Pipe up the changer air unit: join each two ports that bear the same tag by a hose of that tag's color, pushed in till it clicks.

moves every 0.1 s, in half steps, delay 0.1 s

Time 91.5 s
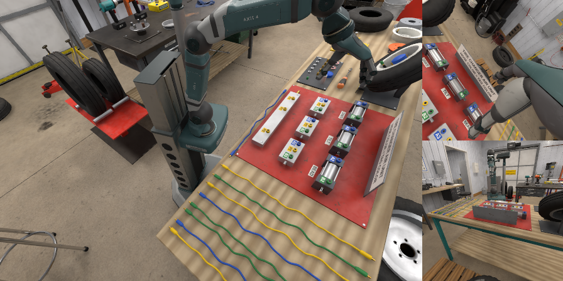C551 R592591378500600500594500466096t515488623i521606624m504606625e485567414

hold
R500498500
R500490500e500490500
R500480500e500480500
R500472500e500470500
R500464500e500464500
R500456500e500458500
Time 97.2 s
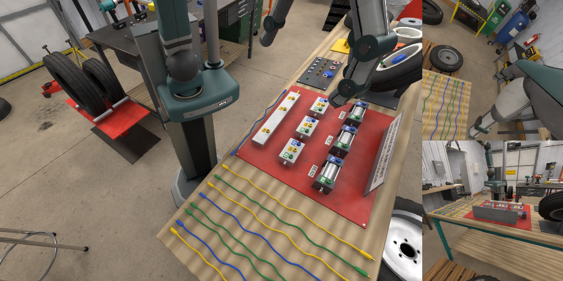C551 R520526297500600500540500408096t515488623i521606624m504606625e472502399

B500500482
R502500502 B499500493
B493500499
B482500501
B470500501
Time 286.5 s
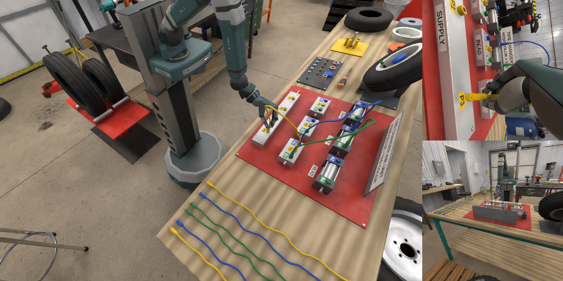C551 R553660398509581442598484493000t515537624i525556627m506544623e502534441

R499530502t503518493i496486495m499495497
R500526500t503522492i496484494m499494497
R497518503t503524490i496483493m498493495
Rt504527489i495483493m498492495
Rt504527488m499491495
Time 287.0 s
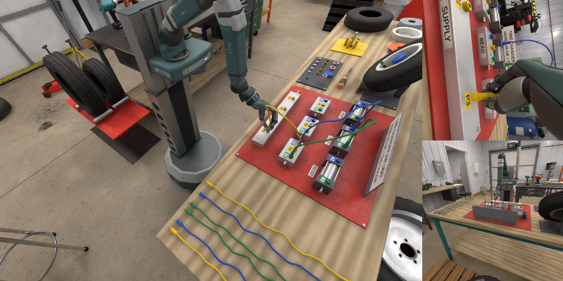C551 R553663397509581442598484492000t514538624i526554627m506543623e504537439

hold
hold
Rm499492495
R496508505t504525489i496483493m499493495
R496502505t504524490i497484493
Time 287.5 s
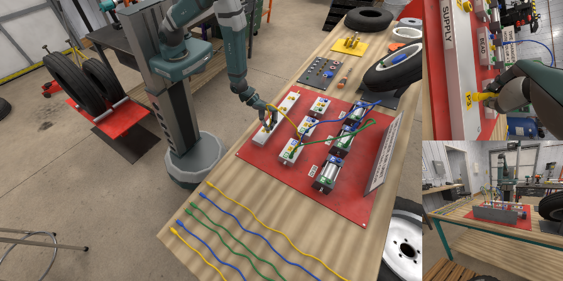C551 R553663397509581442598484492000t514539624i524555627m505542623e504538439

R497498503t504523491i497484494m499494496
hold
R496500505t503522491i495485494
hold
Rm499495497
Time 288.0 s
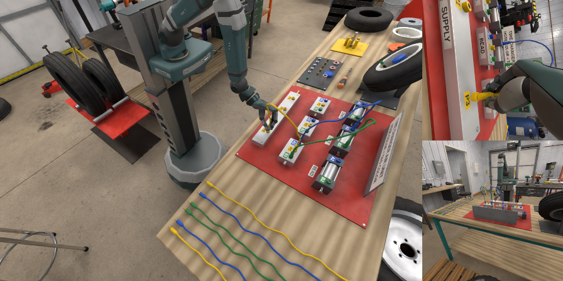C551 R553663397509581442598484492000t515538624i525555627m506542623e503537439

Rt502517494i496489496m499496498
Rt501506498i499496499m500499499
Rt500499500i500501500m501501500
Rt500497500i500503500m501503500
Rt500495500i500506500m501505500
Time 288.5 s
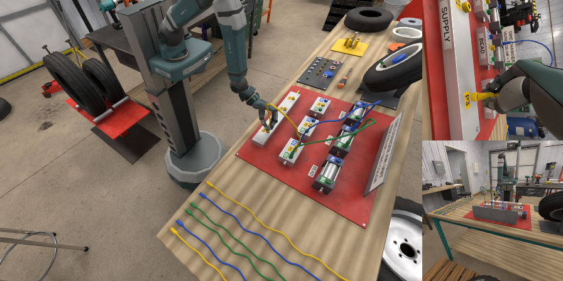C551 R553663397509581442598484492000t515537625i526556627m506543623e503537439

Ri499510499m502515501
Rt500499500i499505499m502515502
Ri499501499m500515502
Ri499497499m499508501
Rm498502501
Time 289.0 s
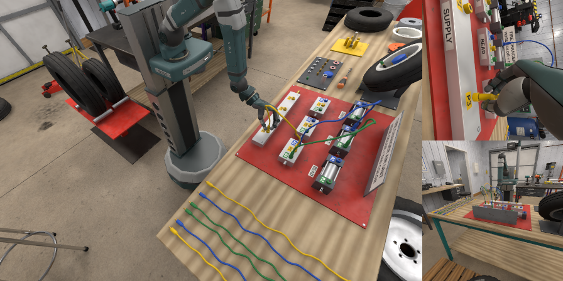C551 R553663398508581442599485493014t515533625i524563626m508559625e503537440

R500500500497498500500
R500498503489490504500
R499496507478482510500m500499500
R498494509470476514500
R498492509466474515500
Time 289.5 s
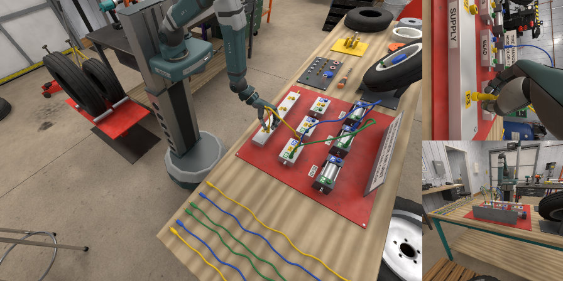C551 R553662398510577436599488500013t515533625i524561625m506561626e504537440

R499494507470478514500
R500496506478484510500t500506500i500495500m500495500
R500498503488492505500
Rt500507500i500495500m500494500
Rt500501499i500500499m500494499
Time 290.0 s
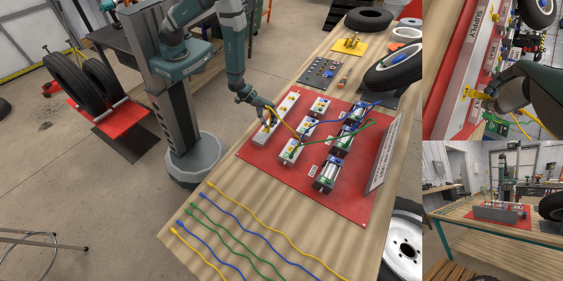C551 R553661399514562423598500518008t515535625i524559626m506558626e505538441

Rm500494500
Rm500494500
Rt501509498i499497500m500499499
Rt501515496i499495499m500498497
Rt502517495i499494498m499497496
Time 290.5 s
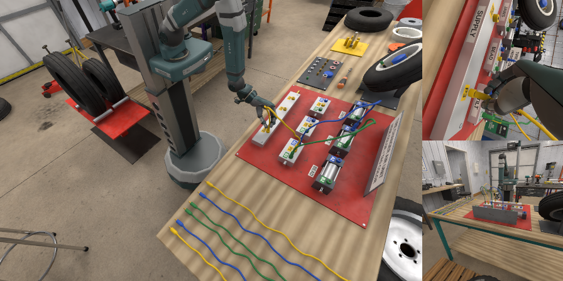C551 R553661399515562423598500518006t515534625i524559625m506552626e505538441

hold
hold
Rt502513496
hold
hold
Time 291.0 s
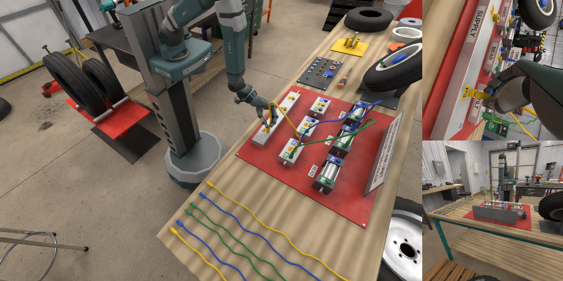C551 R553661399514562423598500518003t514538624i524559625m506554625e505538441

hold
hold
hold
R500500500t503515495i498493498m500494497
R500504500t503520493i498490497m500492496
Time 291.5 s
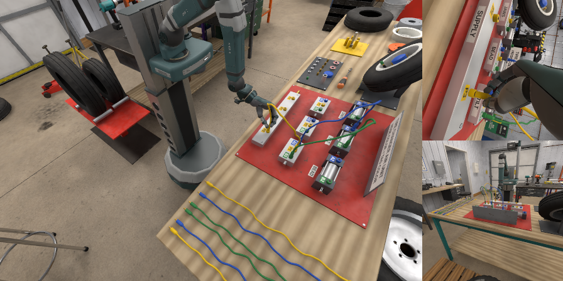C551 R553661399514562423598500518003t514538625i524559625m506554625e505538441

R500512500t503521492
R500522500t504522491i498489496m500491495
R500528500t505525490i498488496m499490495
R500532500t506527488i497487495m499489494
R499534502t507529487
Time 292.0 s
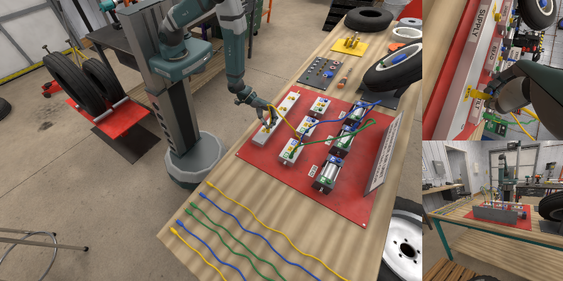C551 R553662399515561422598499518001t510538624i524557625m506552624e506540440

R499530504t509528488
R496522507i498487495
hold
hold
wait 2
R497510510t511525490i498488496m500493496
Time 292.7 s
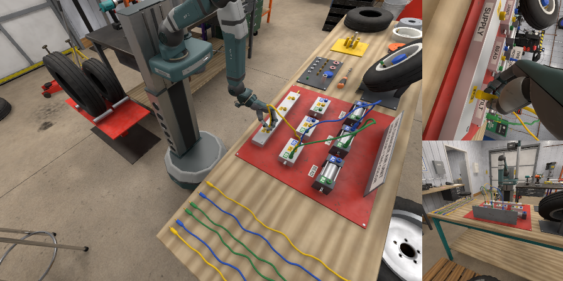C551 R553665398515561422598498518000t506539623i523557625m506550623e508543439

R497508510
R495502509t511524491i499490496
R495498509t511523491m499494496
hold
R495500509t509523491m499494496
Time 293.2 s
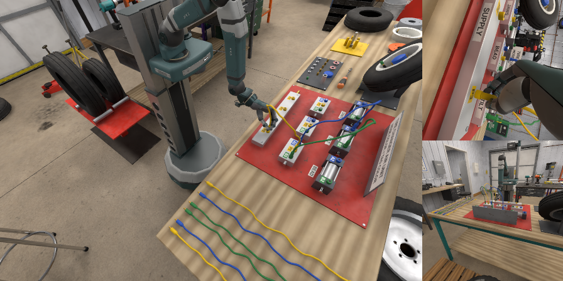C551 R553664398515561423598499518000t508539624i524557625m506550624e507542439

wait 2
Rt505512496i499495498m500497498
Rt500501500i499500500m500499500
Rt500498500i500502500m500502500
Rt501497500i500504500m500504500
Rt504492500i501510500m500512500
Rt507492499i500507500m500513499
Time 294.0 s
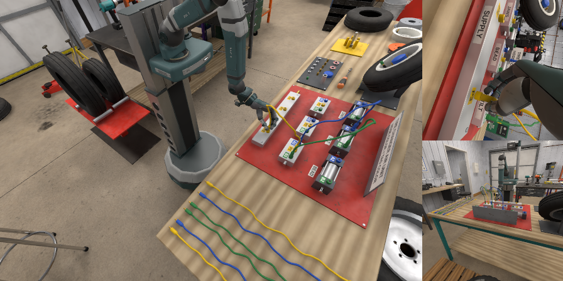C551 R553664399515562423598500518009t507533624i524560625m505556625e507542440

R497500500t509493499i500504500m501512499
Rt505498500m501504500
Rm501500501
Rt500502501m500498501
R498496506502498501500t500499500i500502500m500501500
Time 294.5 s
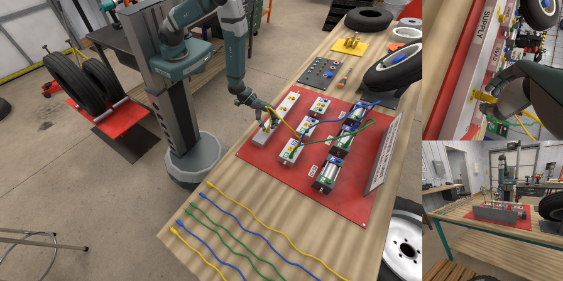C551 R553664399515562423598500518024t515527624i524566625m506566625e507541440

R498486517502496504500m500502500
R494470529503496505500t500498500
R484454537505496507500
R470438538506496508500
R459424533508500512500
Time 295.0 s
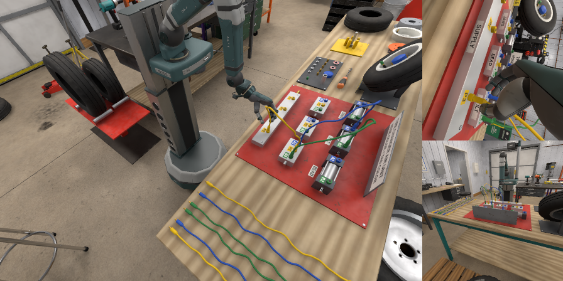C551 R550657406514564425598504522027t515526624i524568625m506568625e504534444

R447416525511502515500
R442412519513506516500
R436418504515512513500
R429430484516522509500
R424450459517534502500
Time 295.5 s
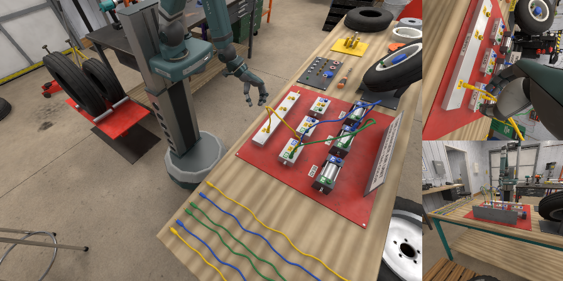C551 R535636411502573432598513517027t515526624i524568625m506568625e481512458

R423470436518544494500
R426488421516548487500
R428500412511550484500
R429508408508550481500
R428510406505550478500
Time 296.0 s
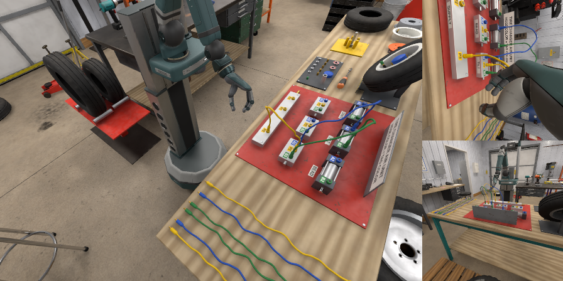C551 R516631395485583446598504479027t515526624i524568625m506568625e468507459

R429510408502550476500
R430510406502548476500
R434512404502546476500t500505500i500495500m500496500
R437514401504542477500
R441516400505540478500t500505500m500495500
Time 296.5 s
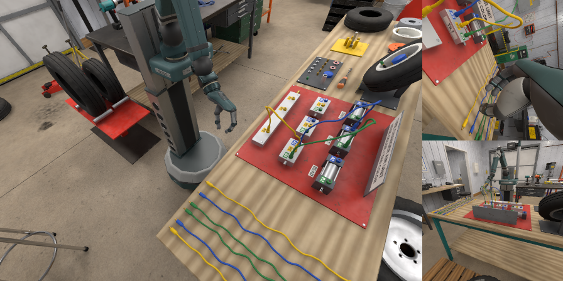C551 R500634372483588456579486441023t515528624i524566625m506566625e466511447

R445516398507538480500t500504500i500495500m500495500
R447516396507538480500t500504500i500495500m500495500
R449516396510536479500t500504500i500495500m500495500
R451518397510534479500t500504500i500496500m500495500
R451518397508534481500t500502500i500499500m500499500
